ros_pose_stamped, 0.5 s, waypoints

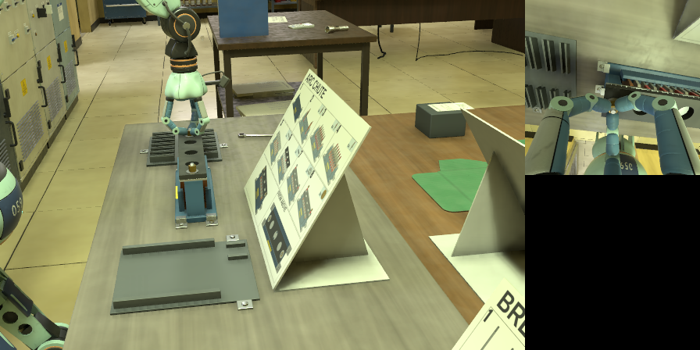R 452 104 106, 1 -1 -100, -35 -93 0, 8, tips 0 -11 132, 12 6 132, -10 6 132. Base. Camera 448 -1238 530, 12 92 -37, 99 -14 -3
pose: {position: {x: 0.4523, y: 0.1036, z: 0.1057}, orientation: {x: 0.984, y: -0.180, z: 0.004, w: 0.002}}
gripper: {position: 0.0078}
thumb: {thumb_x: 0.0000, thumb_y: -0.0111, thumb_z: 0.1318}
index: {index_x: 0.0117, index_y: 0.0058, index_z: 0.1320}
middle: {middle_x: -0.0100, middle_y: 0.0058, middle_z: 0.1323}
base: {forward: 0.0000, left: 0.0000, turn_left: 0.000}

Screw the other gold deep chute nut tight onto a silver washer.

pose: {position: {x: 0.4524, y: 0.1037, z: 0.1057}, orientation: {x: 0.960, y: -0.279, z: 0.005, w: -0.002}}
gripper: {position: 0.0000}
thumb: {thumb_x: 0.0000, thumb_y: 0.0028, thumb_z: 0.1208}
index: {index_x: -0.0094, index_y: -0.0032, index_z: 0.1150}
middle: {middle_x: 0.0098, middle_y: -0.0044, middle_z: 0.1143}
base: {forward: -0.0001, left: 0.0000, turn_left: 0.000}
